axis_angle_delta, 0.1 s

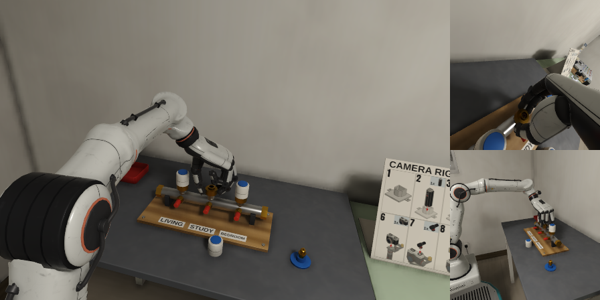R 675 -165 103, 2 0 -100, 31 -95 1, 32, tips 21 39 177, 34 92 179, 9 92 178, -14 58 94, -30 55 84. Base. Camera -55 -201 595, 90 0 -44, 4 -100 8

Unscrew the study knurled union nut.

position: 0.0 0.0 -0.1; rotation: -0.22 0.46 -0.86 1.5; gripper: 2.8; thumb: 0.1 0.5 -0.2; index: 0.0 -0.5 -0.1; middle: 0.0 -0.5 -0.1; ring: 0.0 0.0 0.0; little: 0.1 0.0 -0.1
base: 0.0 0.0 0.0
